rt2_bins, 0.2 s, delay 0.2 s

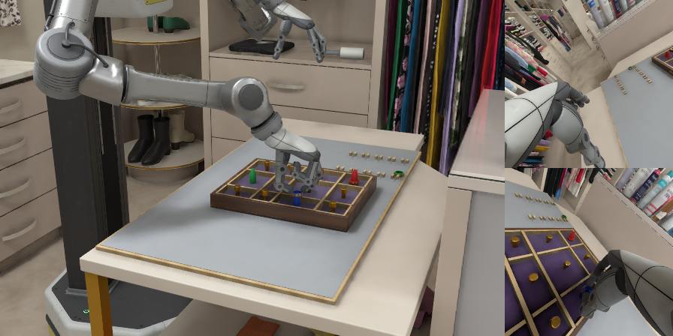R 551 -425 63, 0 0 -100, 97 25 0, 6, tips 17 35 123, 19 67 125, 7 49 68, -11 46 60. L 476 105 242, 0 0 -100, -100 0 0, 104, tips 9 10 133, 25 -112 135, 6 -113 135, -11 -113 131. Base. Camera 701 -1606 563, -19 92 -35, 98 20 0

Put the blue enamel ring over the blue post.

0 128 128 123 128 128 128 255 128 128 128 128 128 128 128 128 128 128 128 128 128 128 128 128 128 128 0 128 128 128 128 128 128 128 128 128 128 128 128 128 128 128
